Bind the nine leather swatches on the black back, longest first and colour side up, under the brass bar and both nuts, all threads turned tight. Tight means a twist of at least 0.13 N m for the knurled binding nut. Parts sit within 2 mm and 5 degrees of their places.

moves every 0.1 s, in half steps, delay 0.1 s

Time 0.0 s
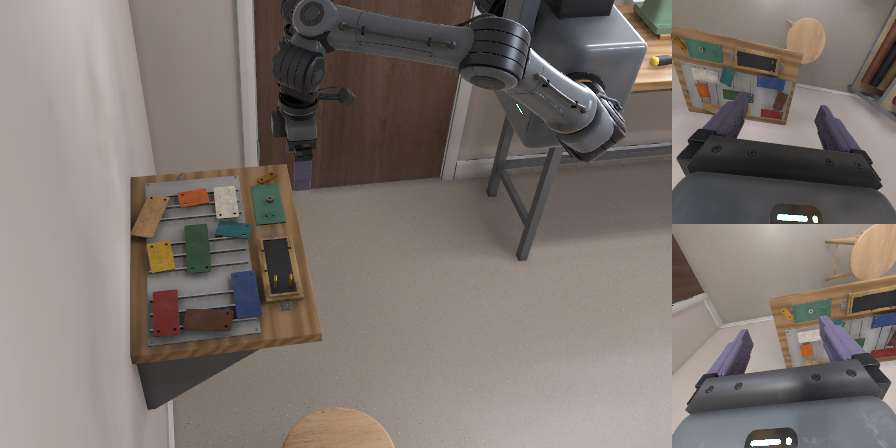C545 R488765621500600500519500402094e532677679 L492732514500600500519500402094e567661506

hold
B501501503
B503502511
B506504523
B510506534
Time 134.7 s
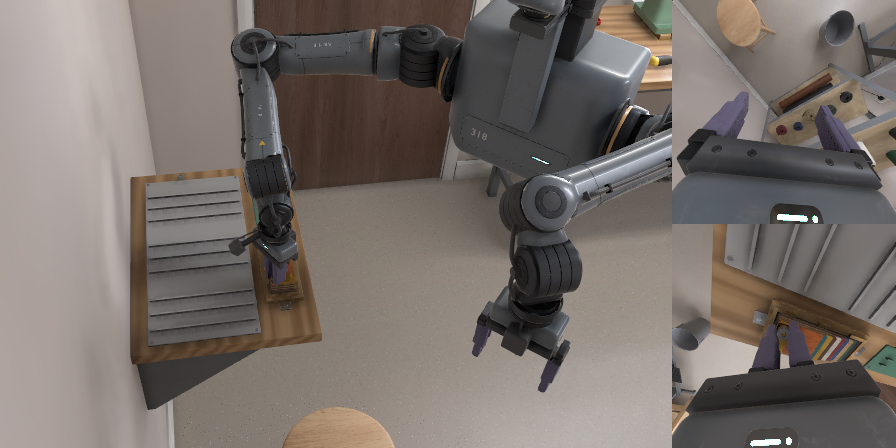C545 R480820523500600500451500587017e467723590 L573732409500600500583500445094e632661458

R498500500500618500500e500502500
R498500500500618500500
R498500500500618500500
R498500500500618500500
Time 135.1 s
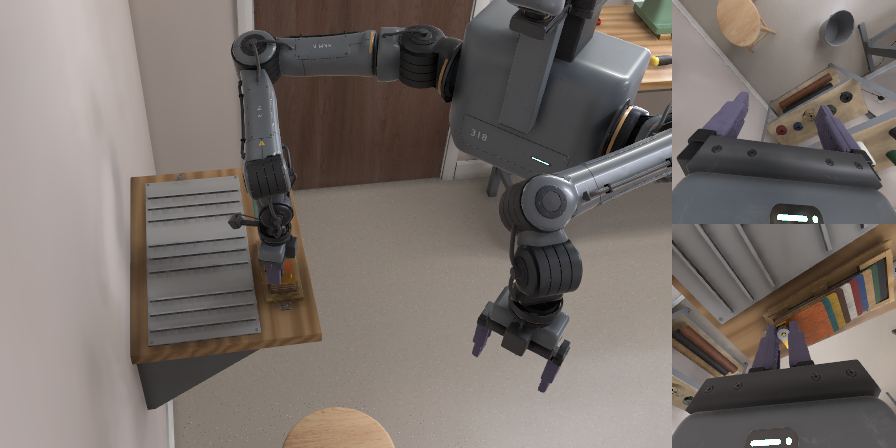C545 R480820523500600500537500593017e467725590 L573732409500600500583500445094e632661458

R498500500500616500500
R500500500500616500500e500502502
R500500502500616500500
R500500502500618500500
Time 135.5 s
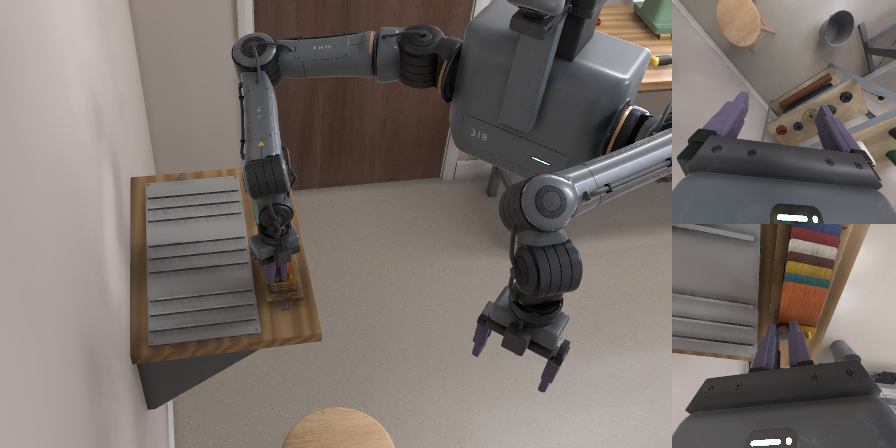C545 R480820523500600500595500530017e468726591 L573732409500600500583500445094e632661458

R500500502500618500500
R500500502500618498500
R500500498500618498500e500500502
R500500500502610500500
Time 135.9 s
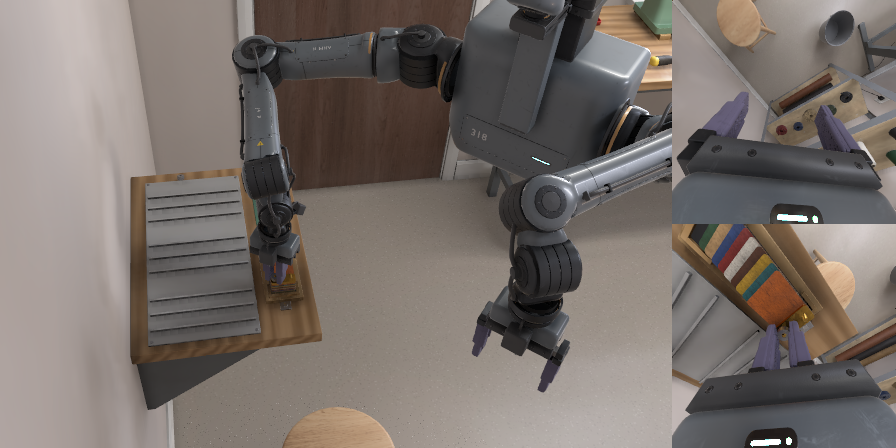C545 R480820524500600500584499445017e468728591 L573732409500600500583500445094e632661458

R498500498500598500500
R500500500500564500500
hold
hold
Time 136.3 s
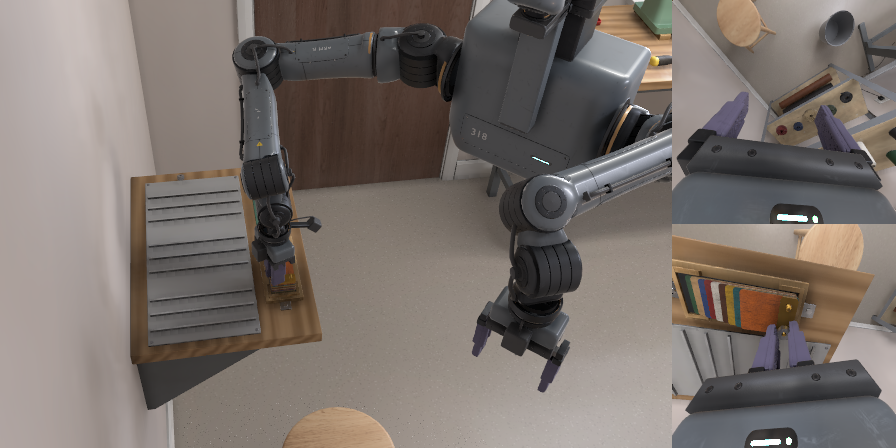C545 R480820523500600500549500413017e468729591 L573732409500600500583500445094e632661457

R500500500500502500500
hold
R500500500500500500510
R500500500500500500506
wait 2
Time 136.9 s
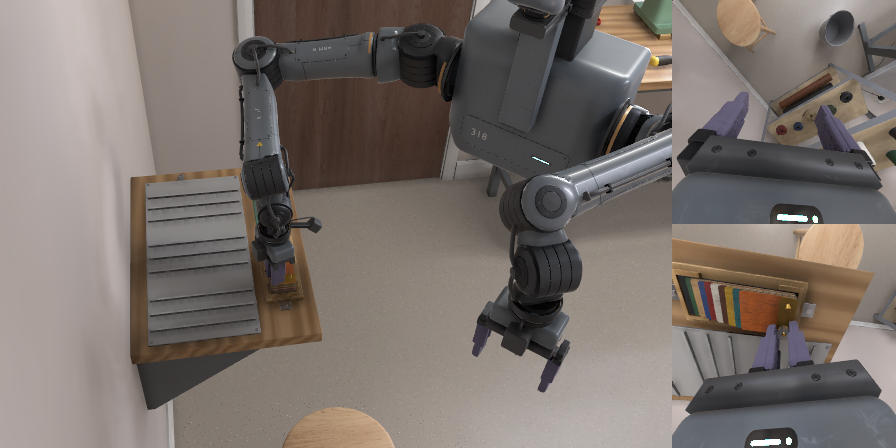C545 R480820523500600500549500413026e468729591 L573732409500600500583500445094e632661458

hold
hold
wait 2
R498486504
R493474511500496500500
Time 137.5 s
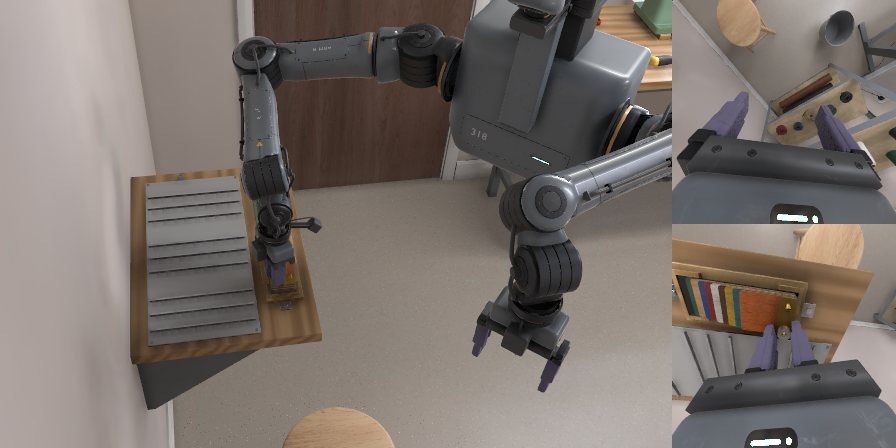C545 R480820524500600500549500413023e468728592 L573732409500600500583500445094e632661458

R479474530498482500500
R463482552496462500505
R455490567494446501500
R453496569494436501500
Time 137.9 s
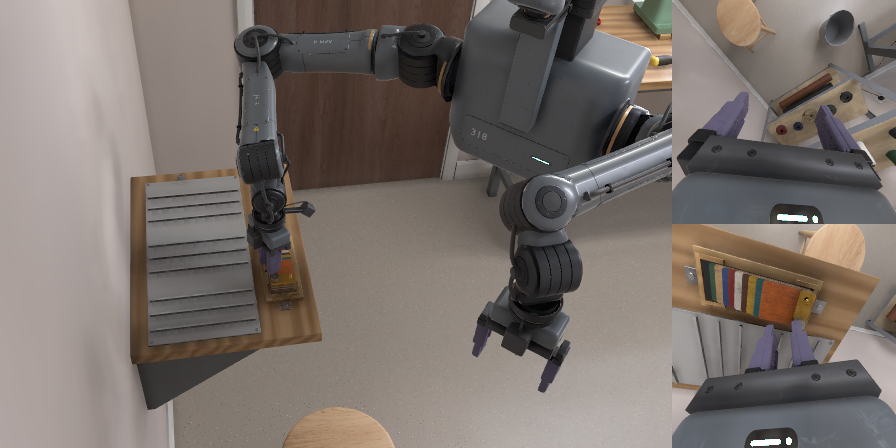C545 R474815532500600498566498424023e469724605 L573732409500600500583500445094e632661458

R455500567494428501500
R455502565492424503500
R456500565490422505500
R458500563490420505500
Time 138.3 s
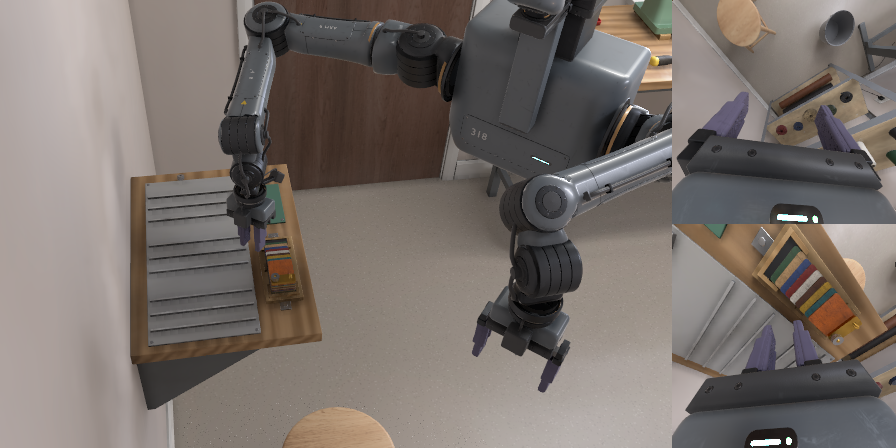C545 R464815546501600493595497470028e474720621 L573732409500600500583500445094e632661457

R458500559491420507500
R460500556491418507500
R462500556491416509500
R459500555489418511500
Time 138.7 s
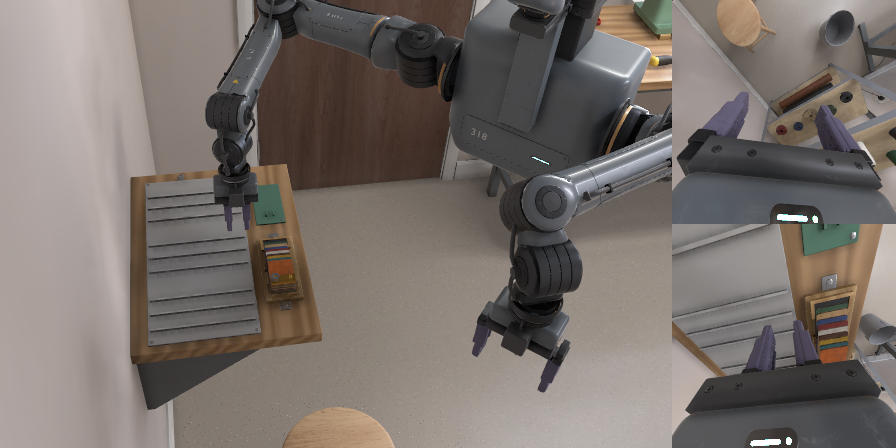C545 R455815560503599487595501530028e480717632 L573732409500600500583500445094e632661458

R461498554489418513500
R461498554490416515500e521492532
R462500556490416515500e519496528
R462500556490418515500
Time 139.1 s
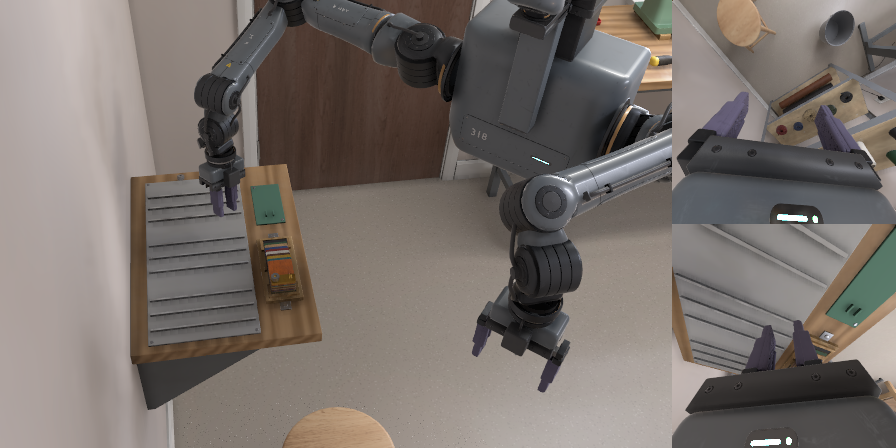C545 R446815572504598481558514580028e485715639 L573732409500600500583500445094e632661458

R461500554488418517500
R463500554488418519500
R462500556488418521500
R460500556488418521500
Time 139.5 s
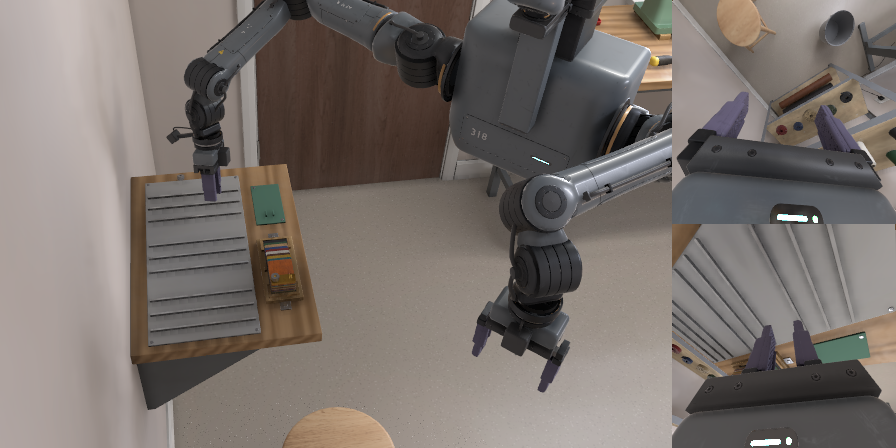C545 R438814584505597474499526597028e487712642 L573732409500600500583500444094e632661457

R460498556488420521500
R460498556488422523500
R458500561488424523500
R456504563487426526500e491506491
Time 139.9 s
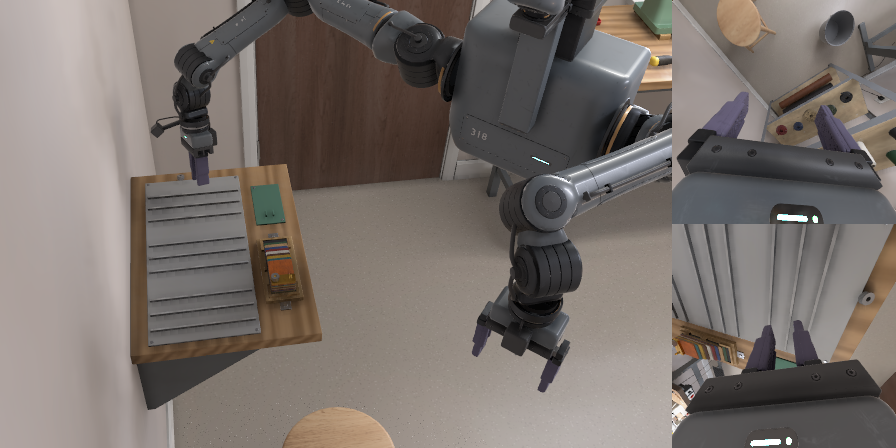C545 R429814597506595469441529575028e486711641 L573732409500600500583500445094e632661458

R455508565489428525500e486516481
R455514565489432525500
R458526561490438523500
R463534554492448521500
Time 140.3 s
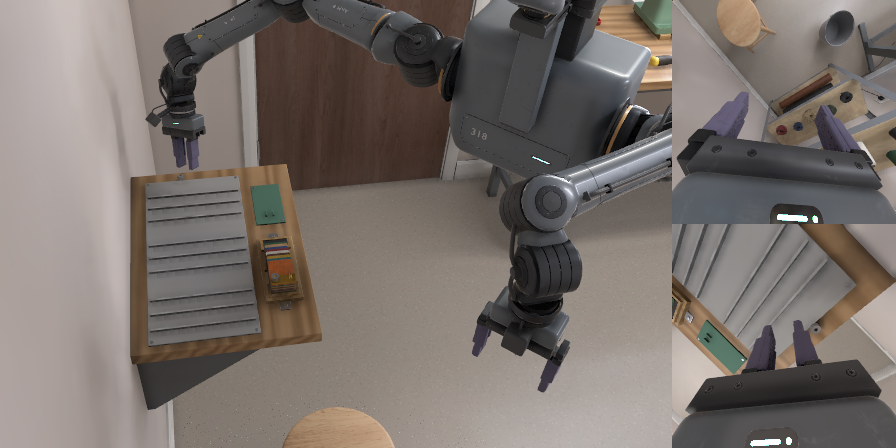C545 R418817611507593463407519532028e482716635 L573732409500600500583500445094e632661457

R474534539493464515500
R484526524497478508500
R491516511499488506500
hold
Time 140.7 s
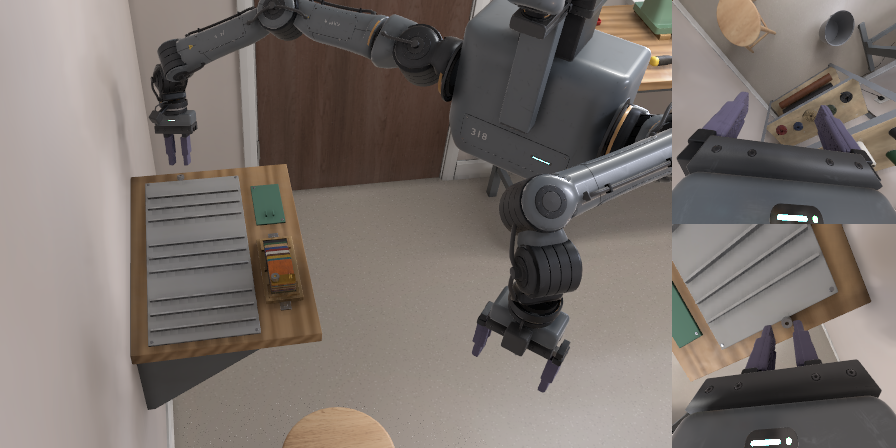C545 R414823618507592461401511507028e478722629 L573732409500600500583500445094e632661457

hold
R498500500
hold
hold
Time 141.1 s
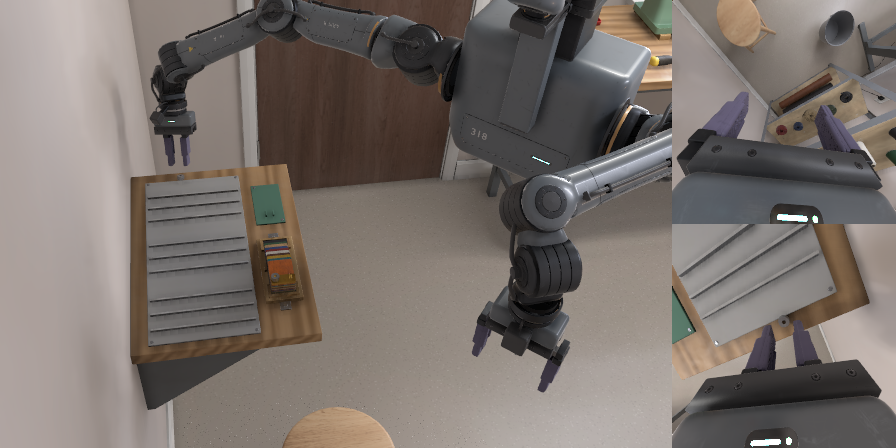C545 R413824619507592461401510506028e478722629 L573732409500600500583500445094e632661457

hold
R502514496496496504500
R501526492493492509500
R505532487493492509500
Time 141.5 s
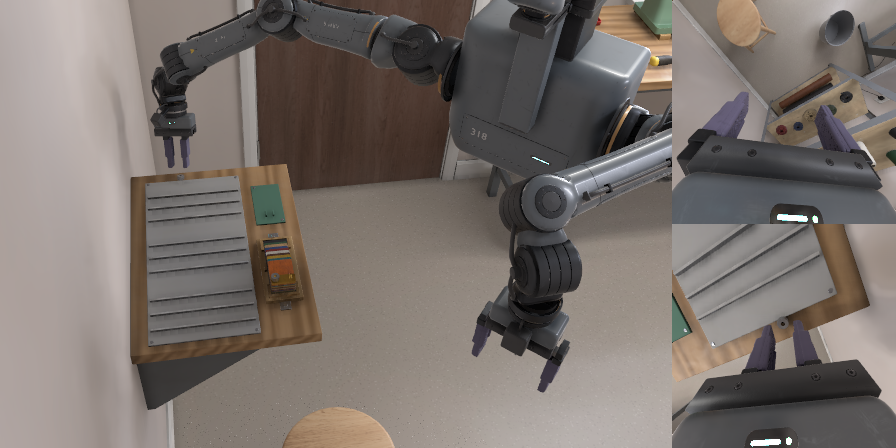C545 R413826618505591459400507503028e479722630 L573732409500600500583500444094e632661457

R503532486495494507500
R501524488496496504500
R499514492
R500506498
